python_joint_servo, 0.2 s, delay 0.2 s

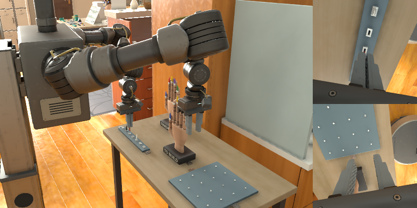R joints 116 37 -121 119 -68 11 71, 465 -269 254, 0 0 -100, -99 -13 0, 30. L joints 88 28 -124 122 -60 -19 96, 387 213 67, 0 0 -100, -99 -13 0, 2. Torso joints 790. Base. Camera -26 -1089 749, 36 85 -39, 92 -40 -1
right.servo_j([2.018, 0.653, -2.104, 2.084, -1.183, 0.188, 1.239])
right.gripper.move(0.030)
left.servo_j([1.539, 0.492, -2.157, 2.125, -1.055, -0.329, 1.681])
left.gripper.move(0.002)
torso.move(0.790)
base.move(0.000, 0.000, 0.000)

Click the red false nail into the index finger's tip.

right.servo_j([2.022, 0.653, -2.102, 2.084, -1.185, 0.192, 1.239])
left.servo_j([1.732, 0.380, -2.057, 2.182, -1.144, -0.139, 1.867])
left.gripper.move(0.005)
torso.move(0.789)
